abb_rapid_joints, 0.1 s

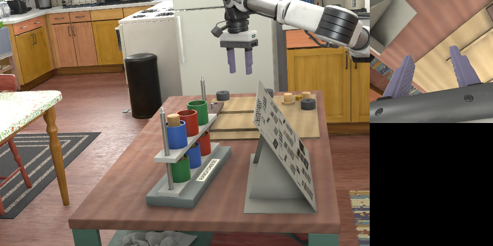R joints -76 107 71 115 66 100 74, 630 98 1127, 0 1 -100, 87 -48 -1, 50. Torso joints 679. Base. Camera 447 1695 1501, 22 -92 -31, -98 -20 -10
MoveAbsJ [-75.6,107.5,70.6,115.3,66.1,99.7,74.4], vmax, fine, tool0;
g_MoveTo 50.5;
Set_torso [679.3];
Set_base [0.0,0.0,0.0];

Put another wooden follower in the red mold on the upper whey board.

MoveAbsJ [-71.3,108.9,71.0,122.7,63.7,95.2,63.3], vmax, fine, tool0;
Set_base [-0.1,0.1,0.0];
